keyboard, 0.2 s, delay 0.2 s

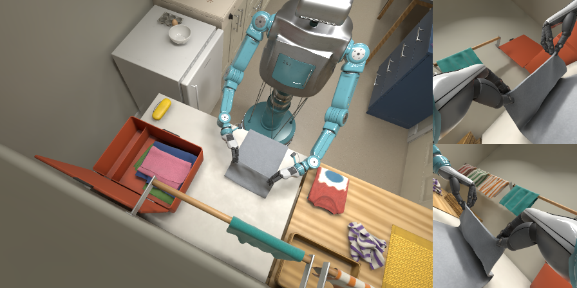R 115 1163 433, 16 66 -73, 14 -75 -64, 0, tips 16 40 125, 22 49 125, 4 48 125. L 287 1168 321, -67 66 -34, 59 75 29, 0, tips 17 -37 125, 22 -50 126, 5 -50 125. Base. Camera 1278, 1 91 41, 100 -2 0

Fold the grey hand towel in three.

R> d6 f8 w11 L> d6 f7 w10
